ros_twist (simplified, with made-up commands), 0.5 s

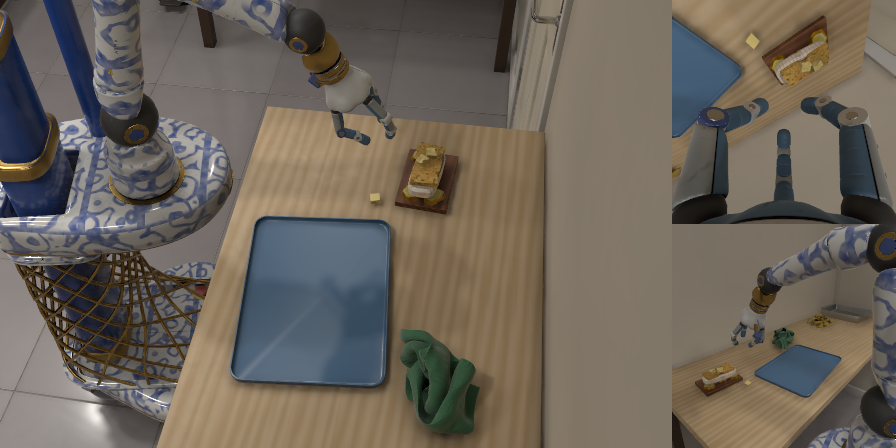R 540 -89 197, 50 -6 -87, 84 28 46, 43, tips 0 -29 147, 26 15 146, -26 15 147. Base. Camera 466 -1212 1274, -1 64 -77, 100 -3 -3

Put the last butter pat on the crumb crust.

twist: {linear: {x: 0.004, y: -0.007, z: -0.139}, angular: {x: -0.32, y: 0.05, z: 0.59}}
gripper: {position: 0.040}
thumb: {thumb_x: 0.000, thumb_y: -0.001, thumb_z: 0.001}
index: {index_x: 0.001, index_y: -0.001, index_z: 0.001}
middle: {middle_x: 0.000, middle_y: 0.001, middle_z: 0.002}
cmd_vel: {linear: {x: 0.000, y: 0.000}, angular: {z: 0.000}}
